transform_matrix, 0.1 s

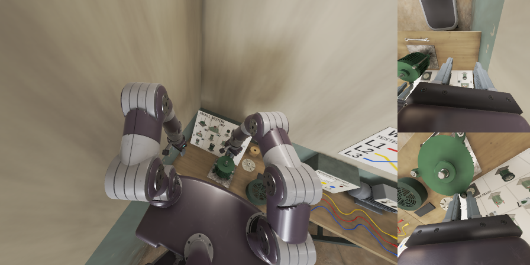R 427 -19 198, 0 0 -100, 47 88 0, 18. L 284 264 298, 0 0 -100, 28 96 0, 50. Base. Camera 8 29 986, 52 21 -83, 38 -92 0
right matrix: -0.885 0.466 0.002 0.427 0.466 0.885 -0.001 -0.019 -0.002 0.000 -1.000 0.198; gripper: 0.018
left matrix: -0.961 0.276 -0.004 0.284 0.276 0.961 0.000 0.264 0.004 -0.001 -1.000 0.298; gripper: 0.050
base: 0.000 0.000 0.000

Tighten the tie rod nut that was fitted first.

right matrix: -0.900 0.437 0.002 0.427 0.437 0.900 -0.002 -0.019 -0.003 -0.001 -1.000 0.192
